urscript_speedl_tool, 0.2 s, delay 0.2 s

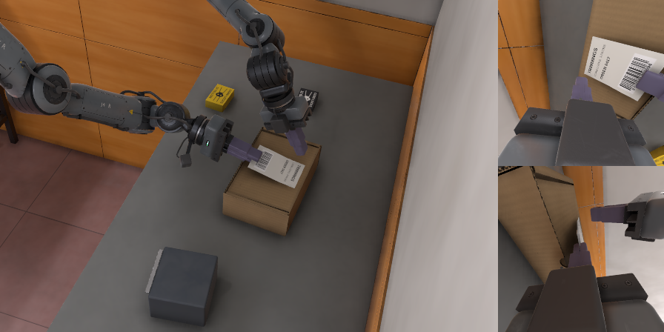R 74 1000 966, 91 18 -37, 16 -98 -7, 0. L 175 970 970, 43 88 -17, -82 47 33, 0. Camera 1092, 4 73 68, 100 -6 0

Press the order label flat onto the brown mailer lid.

speedl(in_tool([0.000, 0.000, 0.000, 0.00, 0.00, 0.00]), a=5) # right
rq_move(255) # right
speedl(in_tool([0.031, 0.037, 0.060, 0.00, 0.00, 0.00]), a=5) # left
rq_move(255) # left
